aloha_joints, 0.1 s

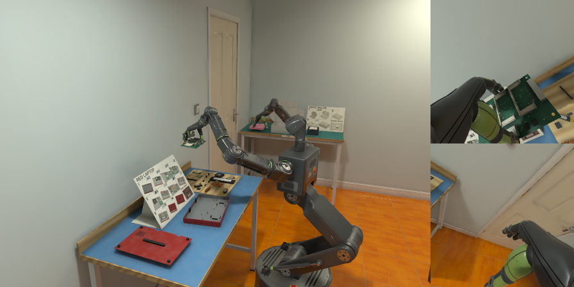R joints 111 58 -60 87 -100 105 -155, 481 -363 317, 0 0 -100, 100 0 0, 96, tips 15 -12 123, 21 106 124, 4 106 125, -13 107 122, -28 104 102. L joints 122 45 -78 65 71 -98 32, 562 372 361, 7 3 -100, -95 -31 -7, 91, tips 15 7 124, 24 -99 125, 6 -100 125, -11 -42 56, -22 -42 51. Torso joints 265. Base. Camera -582 1745 877, 56 -78 -29, -81 -58 0
[2.137, 0.784, -1.356, 1.143, 1.237, -1.715, 0.563, 0.95, 0.015, 0.007, 0.124, 0.024, -0.099, 0.125, 0.006, -0.100, 0.125, -0.011, -0.042, 0.056, -0.022, -0.042, 0.051, 1.929, 1.018, -1.050, 1.516, -1.741, 1.833, -2.705, 1.00, 0.015, -0.012, 0.123, 0.021, 0.106, 0.124, 0.004, 0.106, 0.125, -0.013, 0.107, 0.122, -0.028, 0.104, 0.102, 0.265, 0.000, 0.000, 0.000]

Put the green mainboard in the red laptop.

[2.155, 0.942, -1.346, 1.334, 1.256, -1.759, 0.596, 0.80, 0.015, -0.016, 0.127, 0.023, -0.088, 0.127, 0.006, -0.088, 0.125, -0.011, -0.042, 0.056, -0.022, -0.042, 0.051, 1.932, 1.015, -1.051, 1.511, -1.742, 1.835, -2.707, 1.00, 0.015, -0.012, 0.123, 0.021, 0.106, 0.124, 0.004, 0.106, 0.125, -0.013, 0.107, 0.122, -0.028, 0.104, 0.102, 0.263, 0.000, 0.000, 0.000]
